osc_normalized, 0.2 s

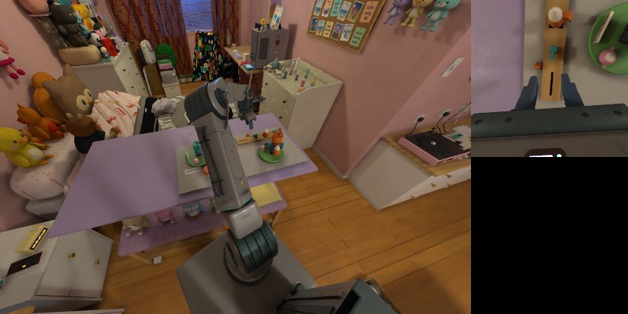R 551 -405 140, 4 -30 -95, -98 16 -10, 35. Camera -12 103 681, 55 -40 -73, -59 -81 0

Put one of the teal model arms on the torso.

[-0.032, -0.171, -0.176, -0.035, 0.109, -0.161, 0.37]
